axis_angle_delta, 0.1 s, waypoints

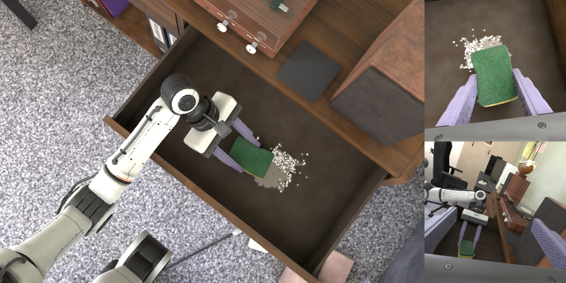R 487 -210 968, 11 99 -7, 96 -8 28, 128. L 502 87 657, 5 -64 -77, -100 -8 0, 58. Camera 352 73 1715, 12 9 -99, 62 -78 1

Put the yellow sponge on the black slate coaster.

right position: 0.0 0.0 0.0
left position: -0.1 -0.6 -2.2; rotation: -0.20 -0.16 0.97 1.0; gripper: 5.7
